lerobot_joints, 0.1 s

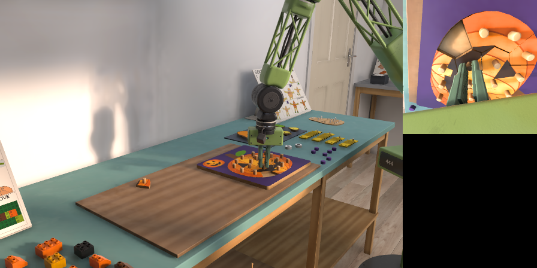R joints 9 35 128 0 17 -81, 664 -101 25, 0 0 -100, 95 -31 0, 10. Torso joints 557. Base. Camera 1195 1026 497, -26 -93 -28, -96 27 0
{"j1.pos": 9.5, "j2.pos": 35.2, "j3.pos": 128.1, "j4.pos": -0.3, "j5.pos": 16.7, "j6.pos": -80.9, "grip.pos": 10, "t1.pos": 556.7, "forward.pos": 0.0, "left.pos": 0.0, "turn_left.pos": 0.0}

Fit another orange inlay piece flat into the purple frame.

{"j1.pos": 9.5, "j2.pos": 35.2, "j3.pos": 128.1, "j4.pos": -0.3, "j5.pos": 16.7, "j6.pos": -80.4, "grip.pos": 24, "t1.pos": 556.7, "forward.pos": 0.1, "left.pos": 0.1, "turn_left.pos": 0.0}
